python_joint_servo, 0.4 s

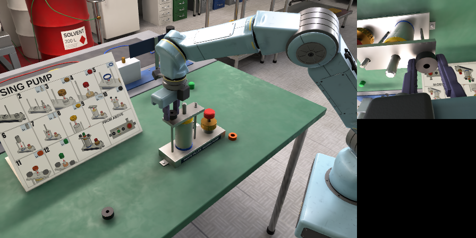R joints -37 36 -32 80 -4 82 172, 598 178 182, 0 0 -100, 21 98 0, 30. Torso joints 515. Base. Camera 241 816 693, 38 -71 -59, -88 -48 0
arm.servo_j([-0.651, 0.633, -0.556, 1.395, -0.068, 1.434, 3.005])
arm.gripper.move(0.030)
torso.move(0.515)
base.move(0.000, 0.000, 0.000)

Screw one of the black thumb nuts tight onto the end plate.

arm.servo_j([-0.668, 0.639, -0.591, 1.400, -0.046, 1.436, 2.984])
arm.gripper.move(0.041)
